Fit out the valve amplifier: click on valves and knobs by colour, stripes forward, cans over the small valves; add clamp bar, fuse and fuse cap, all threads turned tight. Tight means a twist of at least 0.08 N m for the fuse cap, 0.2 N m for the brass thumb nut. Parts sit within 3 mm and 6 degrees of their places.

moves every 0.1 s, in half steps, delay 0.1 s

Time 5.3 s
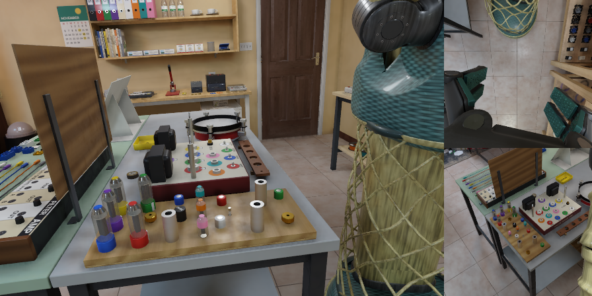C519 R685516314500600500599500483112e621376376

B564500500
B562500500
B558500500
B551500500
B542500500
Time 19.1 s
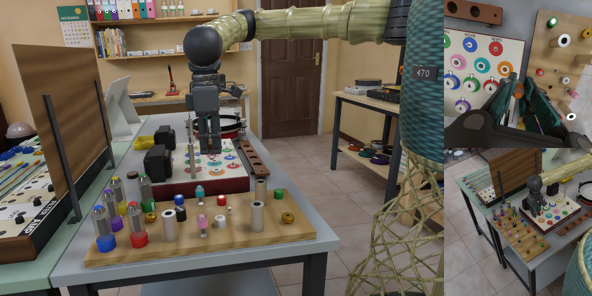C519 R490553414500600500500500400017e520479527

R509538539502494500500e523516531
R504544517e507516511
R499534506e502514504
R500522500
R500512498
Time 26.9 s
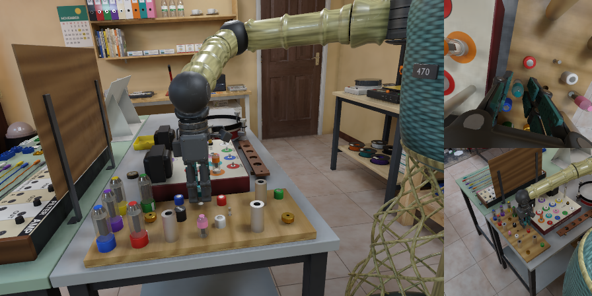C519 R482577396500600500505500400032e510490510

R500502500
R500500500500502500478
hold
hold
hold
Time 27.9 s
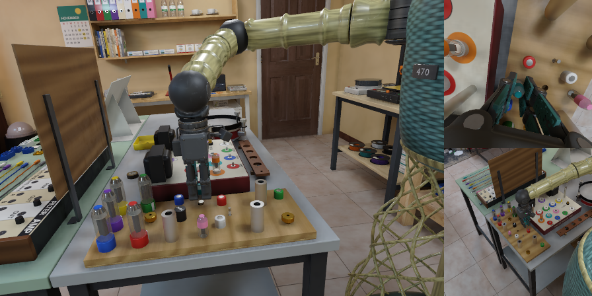C519 R482574396500600500504500400017e510489510

R516416520e515460528
R528414536e525454543
R538426553e535460559
R542442571e548474574
R538454587e557480581
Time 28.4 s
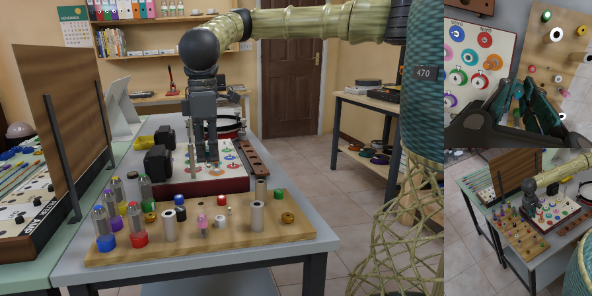C519 R489554406499600500504500400017e516479520

R523474597500502498500e564490586
R506486601e565502580
R491508596e559510567
R482526584e550514554
R485546557502502500500e532522536
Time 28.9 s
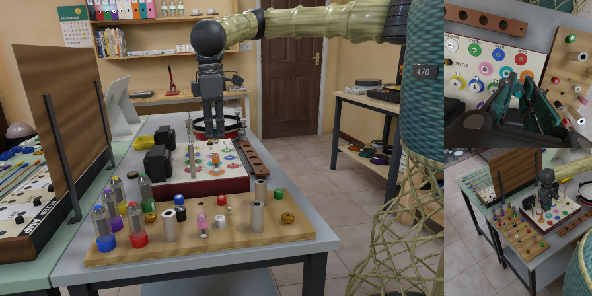C519 R491550432500600499503499400017e532477542

R491554529e511524511
R497550510e500520500
R500536502
R502520500
R500510498
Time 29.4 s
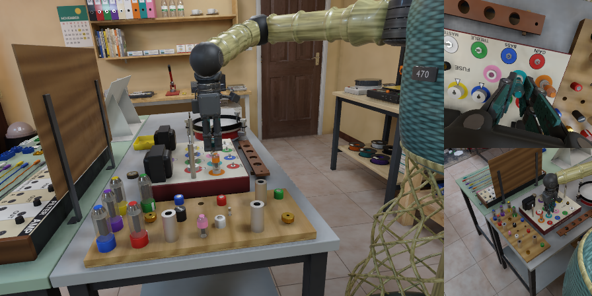C519 R489562438500600500503500400017e536482547

R500504498
R500502498
hold
R500500500
hold
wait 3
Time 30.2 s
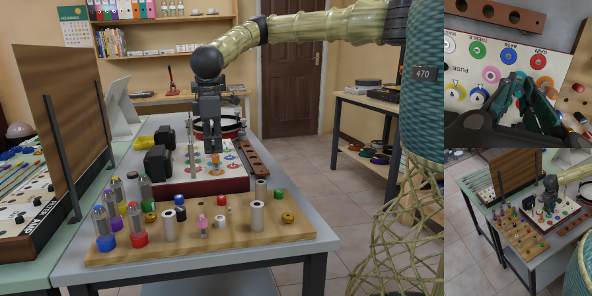C519 R489563438500600500503500400017e536483547

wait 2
R500504498
R500508496
R500510496
R500510498
R500510500
R500514500
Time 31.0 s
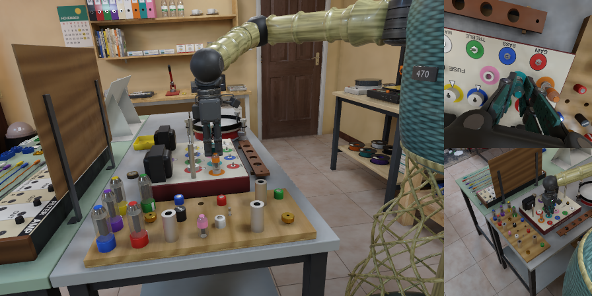C519 R489565437500600500503500400017e536483546

R500518500
R500520500
R500522500
R500520500
hold
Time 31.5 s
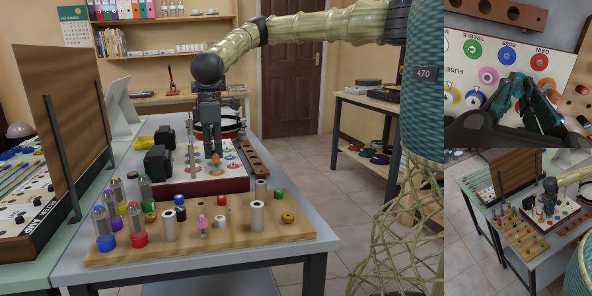C519 R489567437500600500503500400017e535484546

hold
R500514500
R500506500e500510500
R500502500
R500498500
hold
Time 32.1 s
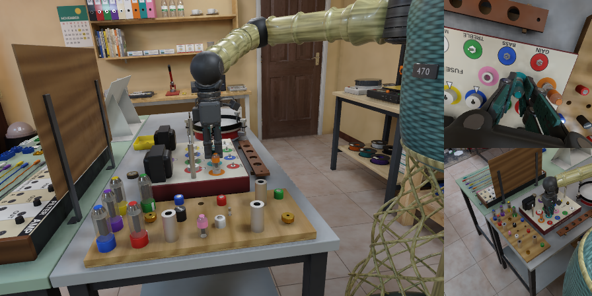C519 R489567437500600500503500400017e536485546

hold
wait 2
R500498500500500500512
R500500500
hold
hold
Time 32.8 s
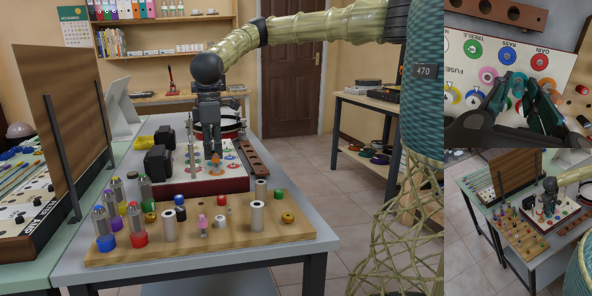C519 R489567438500600500503500400029e536485546

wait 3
R502478498
R502456496
R503440490500498500500e500478498
R507436477500494500500e493478491
R512452447500488500500e471478468
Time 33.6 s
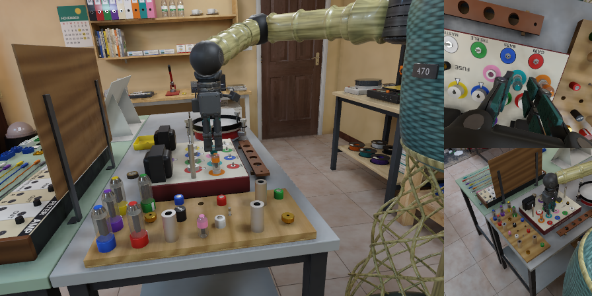C519 R490559437500600500503500400029e536481546

R518472418500482500500e450486446
R522492400500478498500e438492428
R519500393500476500503e435494420
R513502391500474500500e434496410
R505502392500474500500e438502410
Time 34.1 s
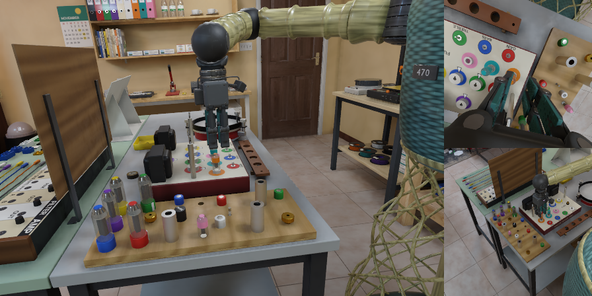C519 R494552415500600500520500402032e523477531

R497502391500474500500e441504402
R489502392498474500500e447500401
R480504393498476500500e453506404
R474502396498476500500e459506405
R469508402500476500500e465506407
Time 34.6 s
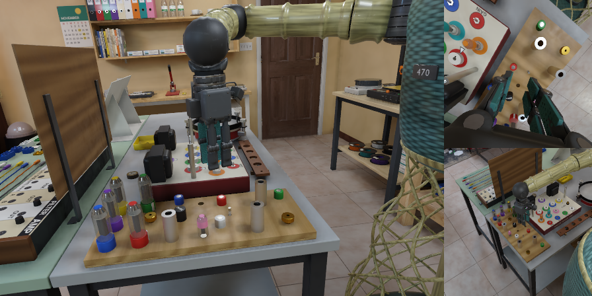C519 R493552386500600500543500410032e508478504

R470516412500478502500e470514410
R477534437498486502500
R484548464498492502500
R493546487
R498536498e498520496
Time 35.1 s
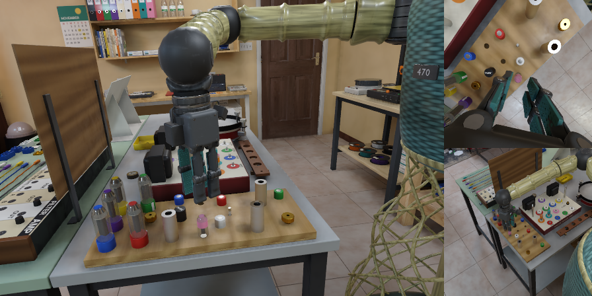C519 R486560366500600501558500418032e500482484

R500522500e498518504
R500510500
R500504500
R500504500
hold
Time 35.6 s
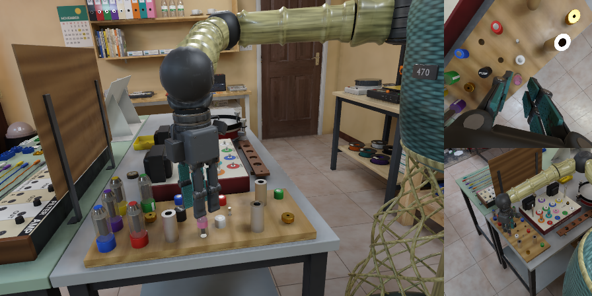C519 R486565365500600500558500418032e500485483

hold
hold
R500512500
R500526500
R500538500
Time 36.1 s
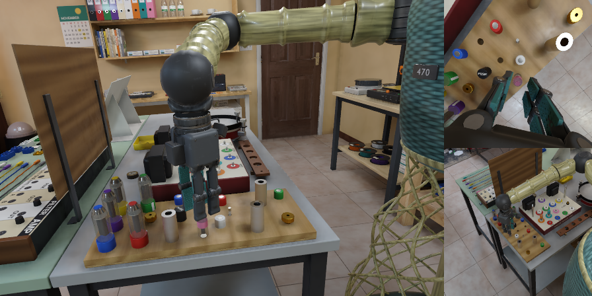C519 R486567365500600500558500418032e500485483

R500540500
R502536500500498500500
R502526500e500526498
R500516500
R500510500
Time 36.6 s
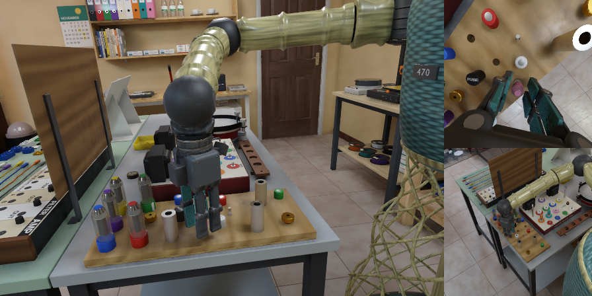C519 R486576365500600500559500419032e500490482

R500504500
hold
hold
R500500500500500500478
hold
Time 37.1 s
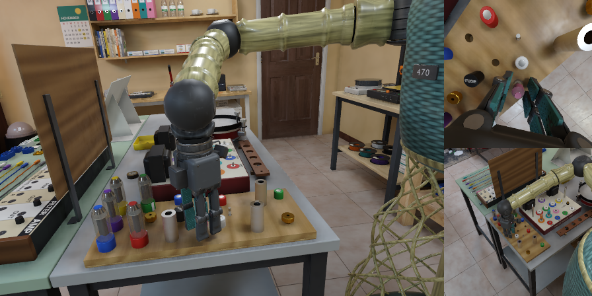C519 R486577365500600500559500419032e500492482

hold
hold
hold
R500498500500500500492
hold
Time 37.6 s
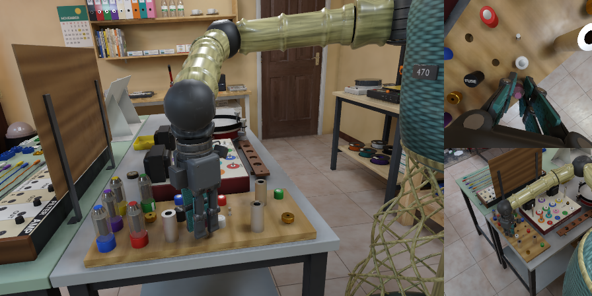C519 R486577365500600500559500419017e500492482

hold
hold
R502482500
R502458500e501478508
R503432508e502468516
R505418523e509458529
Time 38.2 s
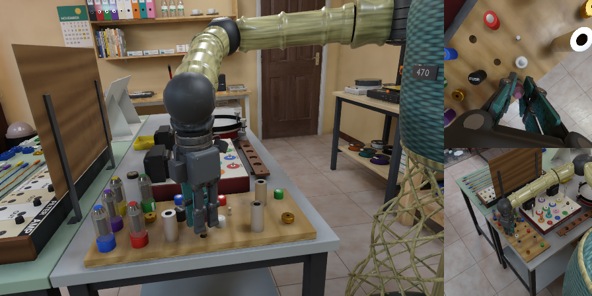C519 R486573365500600500559500419017e500489482

R511416544e514454550
R519428563e521462565
R521442581500502498500e529466582
R525466592e536480591
R521476599e541488593
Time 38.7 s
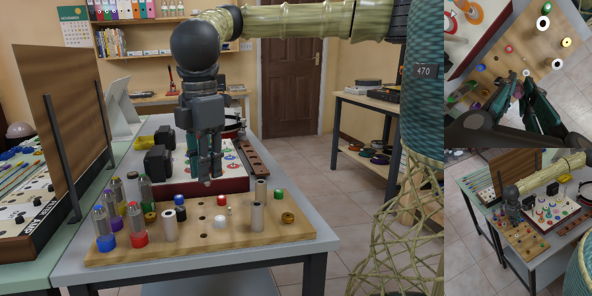C519 R490553379500600500558500419016e505478498

R518484603e547490596
R516492605e551498595
R512494602e555496593
R504496605e560498590
R500496605e564502588
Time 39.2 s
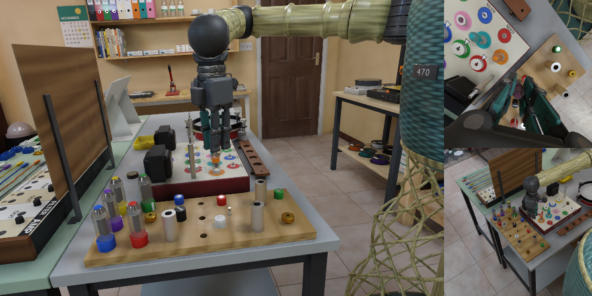C519 R494549407500600499558500418016e518476524

R494496604e565506582
R490496602502502500500e566506576
R484496601e566504570
R482500599e567506566
R481514592e560510555
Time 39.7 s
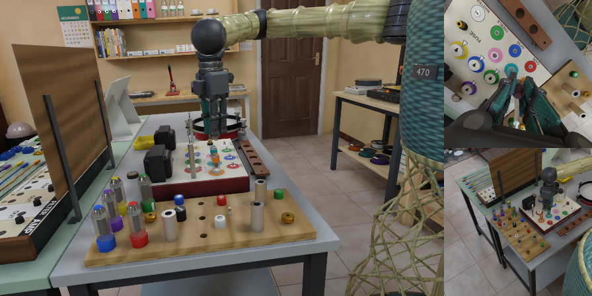C519 R491548435500600500557500418016e537478547

R482532581e548516540
R488546553e529522526
R493554527
R499548508
R502536502
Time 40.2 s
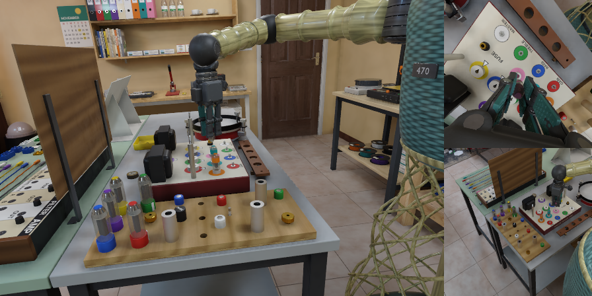C519 R487557453500600500557500418016e547482556

R500518498
R500510498
hold
R500502498
hold
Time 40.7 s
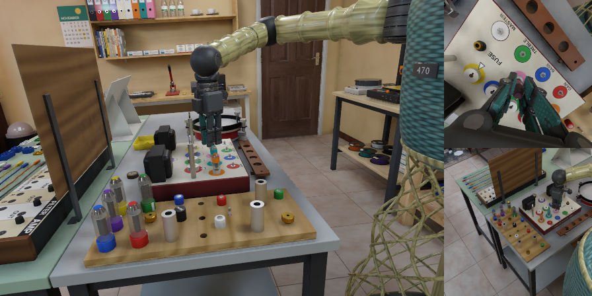C519 R487563454500600500557500418016e547483556

hold
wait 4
R500506498
R500510498
R500512498
R500510498
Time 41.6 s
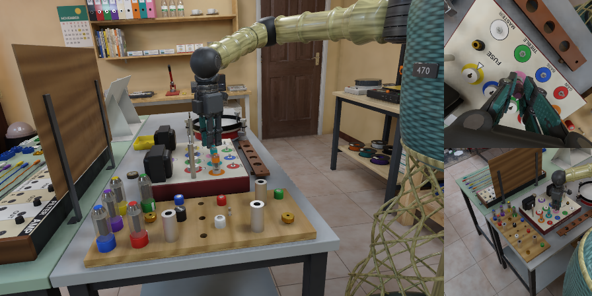C519 R487564454500600500557500418016e547484556

R502510498
R502512500
R500518500
R500522500
R500522500
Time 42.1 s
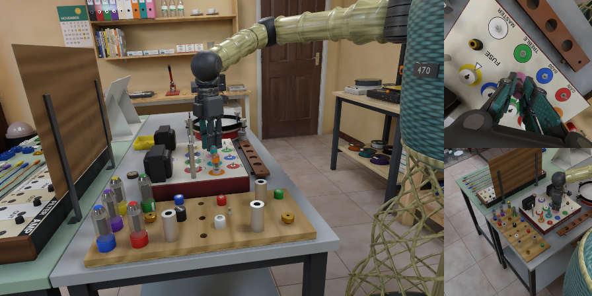C519 R487566453499600500557500418016e547484556

R502520500
hold
hold
R500514500
R500506500e502510502
R500502500e502508502
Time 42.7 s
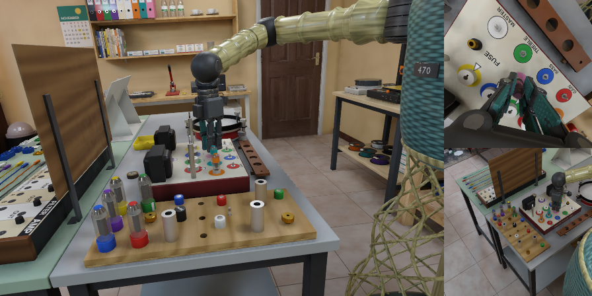C519 R487567453500600500557500418016e547484556

R500498500
hold
hold
hold
hold
R500498500500500500513
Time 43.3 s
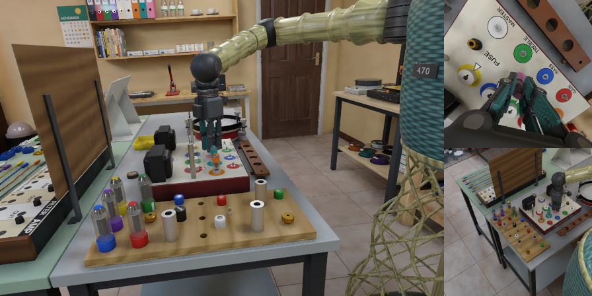C519 R487567453500600500557500418016e547485556

R500500500
hold
R502500498
hold
hold
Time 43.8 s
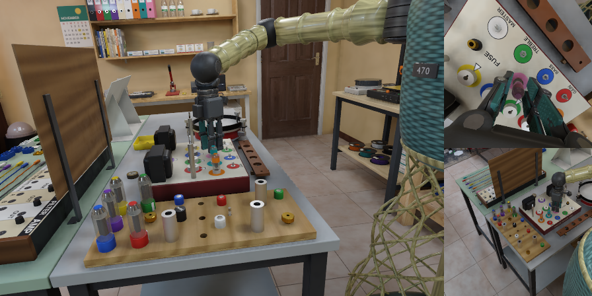C519 R487567454500600500557500418030e547485556

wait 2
R500478498
R500452498
R497424492
R496410483e493470491
R487408460e475470477
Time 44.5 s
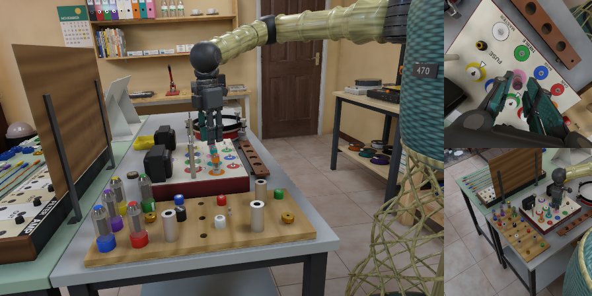C519 R487558453500600500557500418030e547481556

R477420437e453472458
R468442414e433470438
R466466399500502500504e426476427
R464484395e423486416
R462496395500502500503e426492413
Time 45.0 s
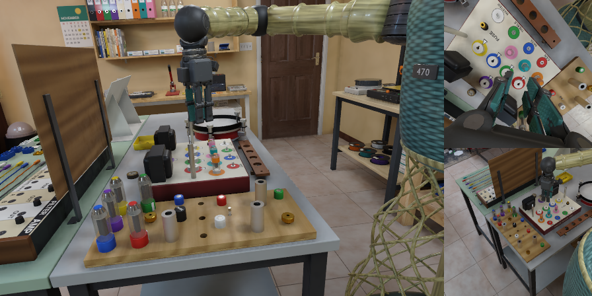C519 R481539435500600500557500418033e534474543

R462504395e428496407
R462508395500500500503e436498410
R464508393e441500406
R464508393e446502407
R462508395e451502404
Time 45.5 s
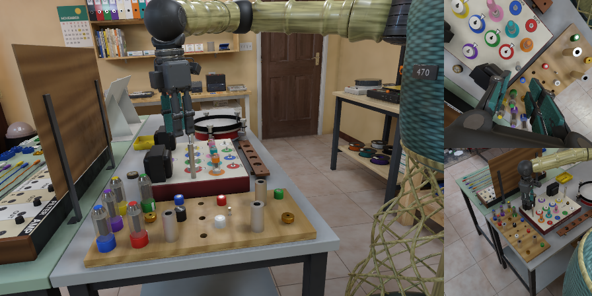C519 R471540406501600501556500417039e515472518

R462510395500502502500e455506402
R464510395e461506403
R464508395498500502503e465508401
R464512399498500502500e471512404
R467520407e477512409
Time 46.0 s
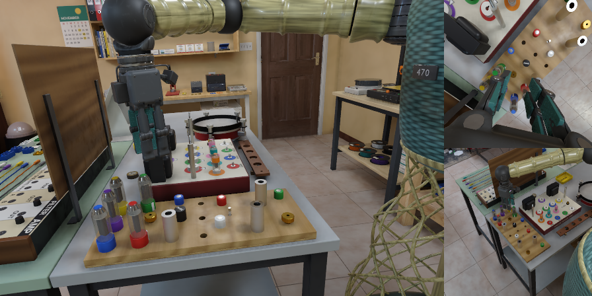C519 R461542377501600501555500417041e503473490

R476538431e484522432
R485550460e489530456
R492550485e494526479
R496538500e498520498
R502524500
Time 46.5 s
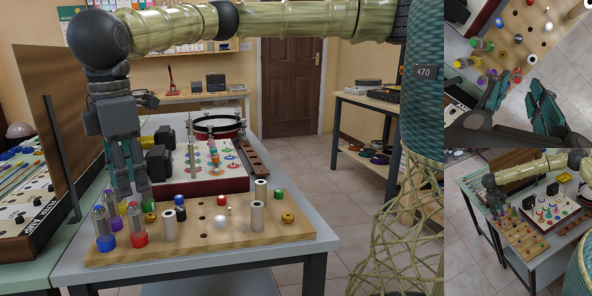C519 R455552361501600500555500417042e499479473

R502512500
hold
R500502500
hold
R500500500
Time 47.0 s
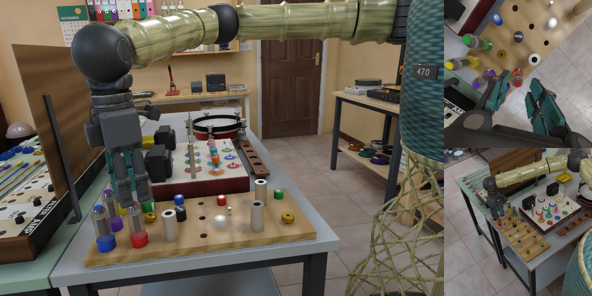C519 R455555361500600500555500417042e498481473

hold
hold
R500516500
R500532500
R500544498e498524496
R500546500e498526496
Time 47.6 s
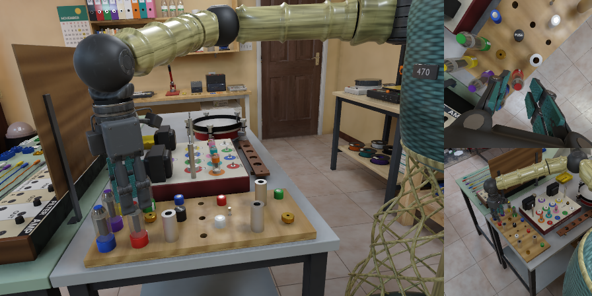C519 R455560361500600500555500417042e498482473

R502540500e498524496
R500530500e498516496
R500520498e500512498
R500510500
R502504500
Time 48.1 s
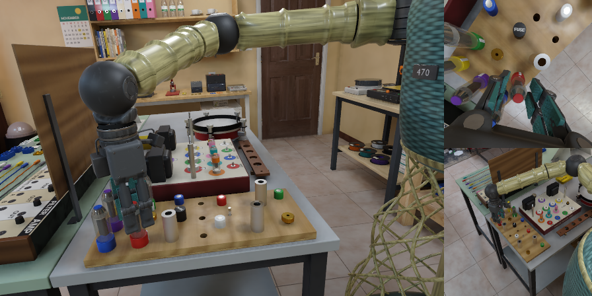C519 R455569361500600500555500417042e498488472

R502502500
hold
R500500500500502500476
hold
hold
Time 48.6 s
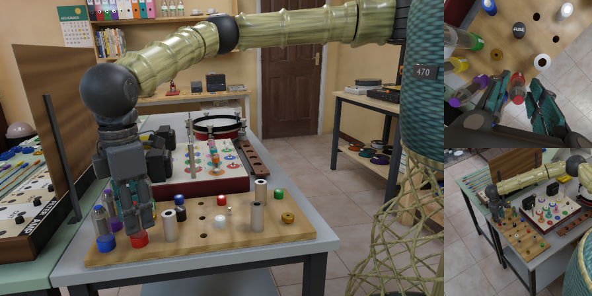C519 R455569361500600500554500416035e498488472

hold
hold
hold
R500480498
R500456500e501478506
R501428508e503462512
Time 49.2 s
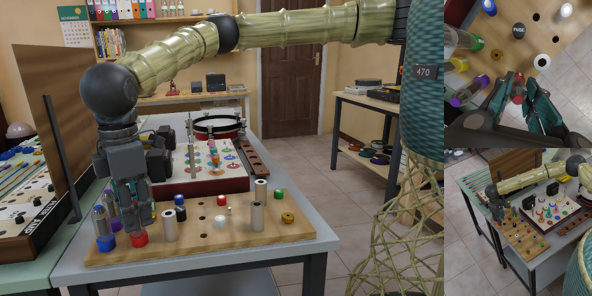C519 R455568361500600500554500416026e498487472

R500410520500502500500e505456525
R497406540500506500500e509456541
R497414558500510500500e514454554
R501430575502514498500e520462569
R502436585500516498500e523466575
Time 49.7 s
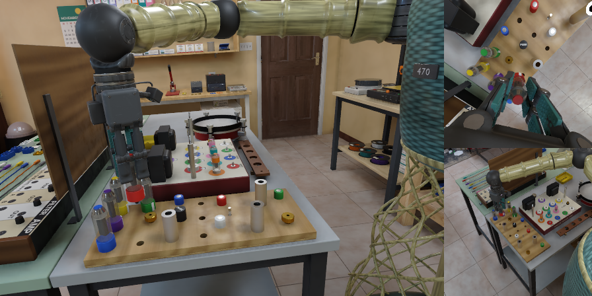C519 R455546370499600500551500414026e500476481

R507450593500516498500e527472580
R513460596500516500500e532480586
R521464597502518500500e538480589
R529470598502518498500e542486590
R537478597500518498500e546492590
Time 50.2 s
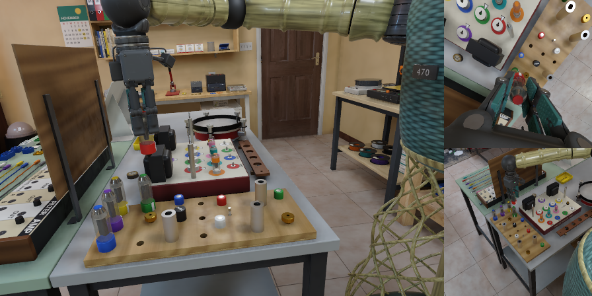C519 R457532395499600500537500407026e509469504

R543488596500518498500e550498590
R552504593500518498500e552504587
R552524585502518498500e553512583
R546550570502514500500e543522563
R536570551500510500500e533530548
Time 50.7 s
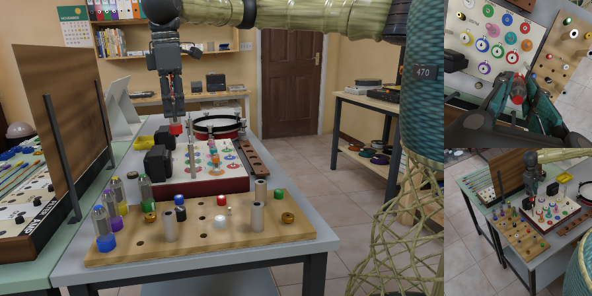C519 R469532420500600500521500402026e523469529

R523576529500508498500e519534530
R511568513e505530511
R504554502e496522498
R500536498e498512500
R500518500e498506498
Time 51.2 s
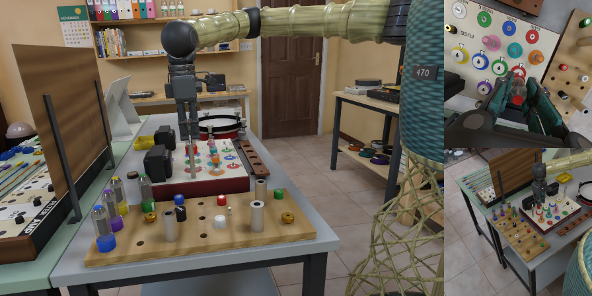C519 R475550428501600500515500401026e527477536

R502510500e498506498
hold
R500502498
hold
hold
